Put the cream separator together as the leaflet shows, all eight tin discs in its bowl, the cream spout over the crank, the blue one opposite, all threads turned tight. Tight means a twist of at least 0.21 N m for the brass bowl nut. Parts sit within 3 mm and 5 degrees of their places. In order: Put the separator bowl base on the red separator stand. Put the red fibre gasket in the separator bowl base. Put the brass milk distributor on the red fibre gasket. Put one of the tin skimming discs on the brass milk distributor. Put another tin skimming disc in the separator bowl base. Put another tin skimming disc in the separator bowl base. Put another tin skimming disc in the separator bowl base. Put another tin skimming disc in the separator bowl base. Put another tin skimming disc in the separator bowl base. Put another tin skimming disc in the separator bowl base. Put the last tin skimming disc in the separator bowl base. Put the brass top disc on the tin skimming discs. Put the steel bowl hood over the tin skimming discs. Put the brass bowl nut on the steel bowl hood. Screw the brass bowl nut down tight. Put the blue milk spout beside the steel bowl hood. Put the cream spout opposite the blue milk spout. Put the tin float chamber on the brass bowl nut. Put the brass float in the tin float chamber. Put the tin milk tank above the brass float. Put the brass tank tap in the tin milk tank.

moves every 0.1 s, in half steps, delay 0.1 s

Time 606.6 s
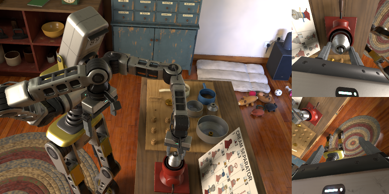C541 R466676419500600500443500418110e399644409 L541767457500600500403500525056e536702529

L500510500
L500512500
L500514500
L500514500
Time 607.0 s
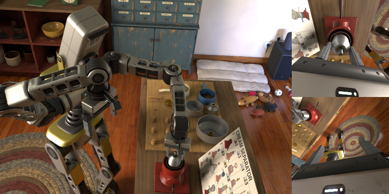C541 R466676419500600500443500418110e399644409 L541769457500600500403500525056e536703529

L500510500
hold
hold
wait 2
L500500500500500500512
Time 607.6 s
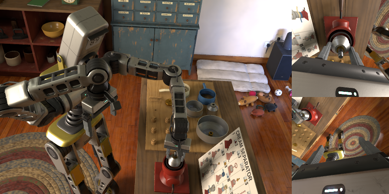C541 R466676419500600500443500418110e399644409 L541771457500600500403500525056e536704529

hold
hold
hold
L500494500
L500482500
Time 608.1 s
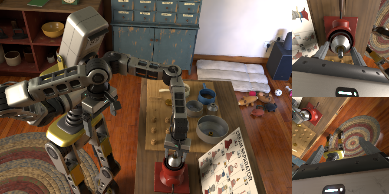C541 R466676419500600500443500418110e399644409 L541771457500600500403500525068e536704529

L501466502
L504454507
L510460525500498500476
L518482550
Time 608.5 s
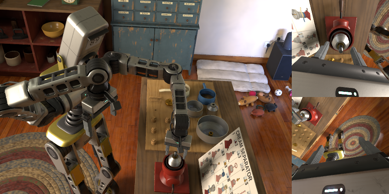C541 R466676419500600500443500418110e399644409 L541764458500600500403500525068e536701530

L528506572500498500500
L534526589500496500500e509500583
L536538597500494500500e506506586
L536544597500494500500
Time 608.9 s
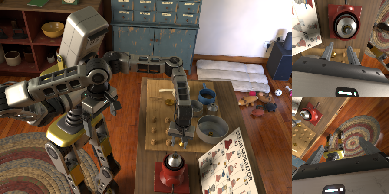C541 R467676419500600500443500418110e399644409 L546765472500600500403500523044e538700544

L536550597
L536552595501496502500
L536554592502496499500
L532560587502496499500
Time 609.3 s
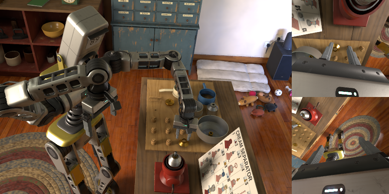C541 R466676419500600500443500418110e399644409 L554775493500600499402500519044e537704561

L527562574500496500500
L520564550
L513556528
L504542512
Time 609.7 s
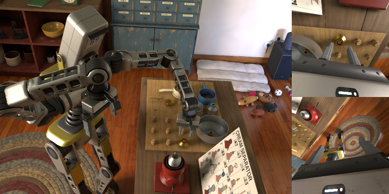C541 R466676419500600500443500418110e399644409 L560788508500600500401500517044e534709571

L501524502
L499510498
hold
hold
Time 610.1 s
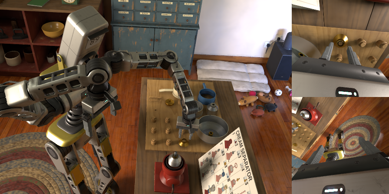C541 R466676419500600500443500418110e399644409 L560794510500600500401500517044e534711571

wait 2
L500508500
L500518500
L500526500
L500528500
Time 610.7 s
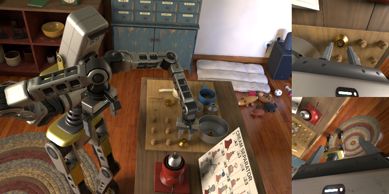C541 R466676419500600500443500418110e399644409 L560796510500600500401500517044e534712570

L500524500
L500516500
hold
hold
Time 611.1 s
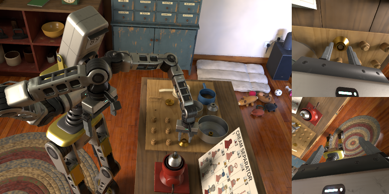C541 R466676419500600500443500418110e399644409 L560801510500600500401500517044e534714569

L500500500500500500480
hold
hold
hold
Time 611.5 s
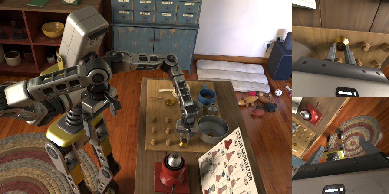C541 R466676419500600500443500418110e399644409 L560801510500600500401500517027e534714569

hold
L500500500500500500497
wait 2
L500488500
L500474500
L499450498e500476510
L496430493e502466509
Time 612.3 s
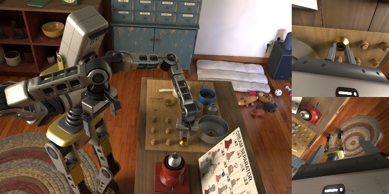C541 R467676419500600500443500418110e399644409 L560797510500600500401500517027e534713570

L491412476
L486406460
L480408444
L474418433
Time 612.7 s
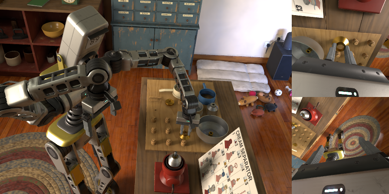C541 R466676419500600500443500418110e399644409 L558778504500600500401500517027e535706570

L472424425
L471428420
L469432417
L467436416
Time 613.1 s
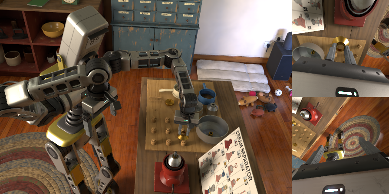C541 R466676419500600500443500418110e399644409 L552762488500600500401500517027e537700560

L468440413e502470421
L468446410e496466416
L468460413e491474417
L471476423e489490426
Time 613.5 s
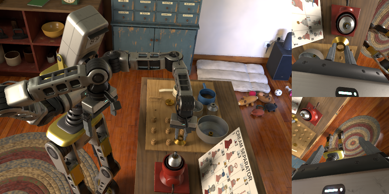C541 R466676419500600500443500418110e399643409 L545750469500600500401500517027e538694543

L478502441
L485534463
L493556482
L498564494
